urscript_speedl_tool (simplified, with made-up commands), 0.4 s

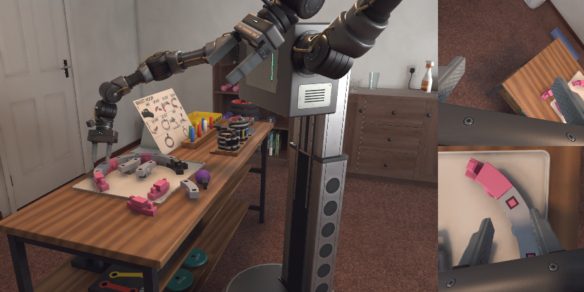R -482 509 1377, -5 89 -46, -99 0 12, 46. L 7 76 740, -74 66 -11, -33 -21 92, 110. Base. Camera 597, 0 31 95, 100 0 0

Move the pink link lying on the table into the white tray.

right: speedl(in_tool([0.149, -0.167, 0.060, -0.64, -0.01, 1.24]), a=5)
right: rq_move(148)
left: speedl(in_tool([0.000, 0.000, 0.000, 0.00, 0.00, 0.00]), a=5)
left: rq_move(0)
set_base([0.000, 0.000, 0.000])
